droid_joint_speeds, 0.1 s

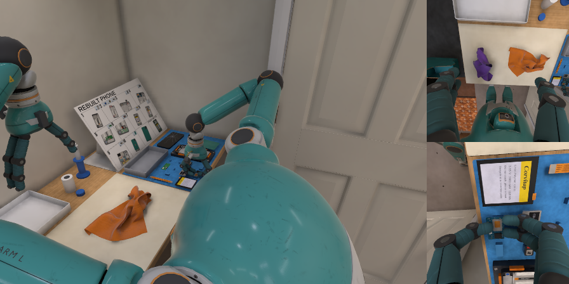R joints 98 119 -95 136 90 -63 38, 310 -404 7, 0 0 -100, 100 0 0, 14, tips 0 -16 129, 12 15 131, -12 15 130. L joints 131 44 -60 81 -71 114 -18, 480 45 313, 0 0 -100, 0 -100 0, 126, tips 0 75 145, 12 -74 147, -12 -74 147. Torso joints 402. Base. Camera -37 379 664, 29 -81 -50, -94 -34 2

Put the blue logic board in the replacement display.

[0.00, 0.00, 0.00, 0.00, 0.00, 0.00, 0.00, 0.98, 0.000, 0.000, 0.000, 0.000, 0.000, 0.000, 0.000, 0.000, 0.000, 0.00, 0.00, 0.00, 0.00, 0.00, 0.00, 0.00, 0.00, 0.000, 0.000, 0.000, 0.000, 0.000, 0.000, 0.000, 0.000, 0.000, 0.000, 0.000, 0.000, 0.00]
